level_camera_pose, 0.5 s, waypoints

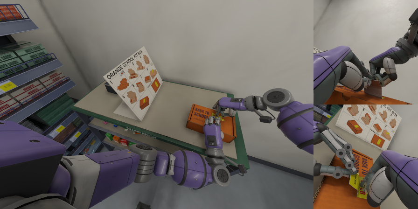R 311 428 336, -12 99 9, -76 -15 64, 0, tips 21 44 80, 18 44 123, 6 43 75, -10 40 66. L 287 405 290, 52 16 84, 46 78 -43, 0, tips 15 -42 123, 22 -50 125, 4 -48 123, -12 -47 122. Base. Head 20 46. Camera 1393, 0 72 69, 100 0 0
R578607334488599509424485564000t500500500i500500500m500500500r500500500 L572601323552516584546578457000t500500500i500500500m500500500r500500500 B500500500 E500500

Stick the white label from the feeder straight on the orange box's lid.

R578610334489599508424487564000t501501500i498507502 L571601323551516584546578457004t500508500i501490500m500491501r500491500
